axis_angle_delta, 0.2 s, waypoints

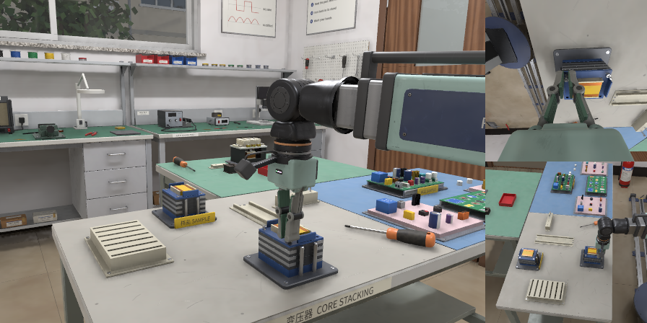R 540 88 93, 1 0 -100, 100 0 1, 7. Base. Camera 25 510 343, 83 -52 -19, -53 -85 2

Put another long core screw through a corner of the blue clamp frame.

position: 0.0 0.0 -0.8; gripper: 0.0
base: 0.0 0.0 0.0
